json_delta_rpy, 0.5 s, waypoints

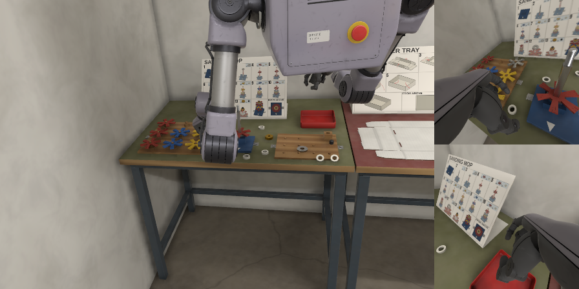R 594 -122 938, -8 40 -91, 99 10 -4, 20, tips 15 22 108, 23 71 110, 5 43 74, -11 40 66, -27 38 59. L 370 311 871, 16 -30 -94, -83 -55 4, 37, tips 15 -11 124, 24 -82 125, 5 -44 74, -11 -40 66, -27 -37 59. Base. Camera -883 257 1494, 88 3 -47, -2 -99 -10

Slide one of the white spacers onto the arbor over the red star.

{"right": {"position": {"x": -1.0, "y": 0.3, "z": -0.8}, "thumb": {"thumb_x": 0.0, "thumb_y": 0.5, "thumb_z": 0.0}, "index": {"index_x": 0.2, "index_y": 0.1, "index_z": 0.2}, "middle": {"middle_x": 0.0, "middle_y": 0.0, "middle_z": -0.7}, "ring": {"ring_x": -0.1, "ring_y": 0.0, "ring_z": 0.1}, "little": {"little_x": -0.4, "little_y": 0.3, "little_z": 0.3}}, "left": {"position": {"x": -1.2, "y": 0.1, "z": -0.4}, "rotation": {"roll": 0.1, "pitch": 0.0, "yaw": 0.0}, "grip": 0.39, "thumb": {"thumb_x": -0.1, "thumb_y": 0.3, "thumb_z": 0.0}, "index": {"index_x": 0.2, "index_y": 0.2, "index_z": 0.0}, "middle": {"middle_x": 0.0, "middle_y": -0.1, "middle_z": 0.1}, "ring": {"ring_x": -0.1, "ring_y": 0.0, "ring_z": 0.1}, "little": {"little_x": -0.5, "little_y": 0.1, "little_z": -0.7}}, "base": {"forward": -22.2, "left": 6.5, "turn_left": 15.9}}
